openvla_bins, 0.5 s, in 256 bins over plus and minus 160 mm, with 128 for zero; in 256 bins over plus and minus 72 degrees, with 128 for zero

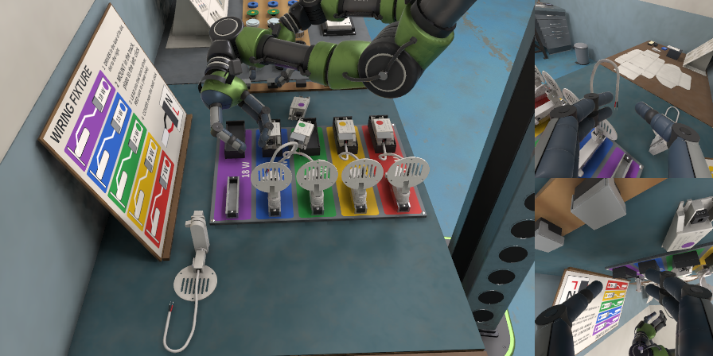R -2 -269 1277, -30 94 -14, 92 25 -30, 58, tips 0 -38 145, 12 37 147, -12 37 146. L -30 -69 879, 47 84 -29, -84 32 -44, 30, tips 0 24 146, 12 -23 147, -12 -23 146. Base. Camera 764, -3 -73 -69

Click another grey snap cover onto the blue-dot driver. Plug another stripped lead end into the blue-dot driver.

136 110 158 142 129 103 117 128 128 128 128 128 128 128 128 128 132 128 128 126 129 126 61 128 128 128 128 128 128 128 128 128 128 128 128
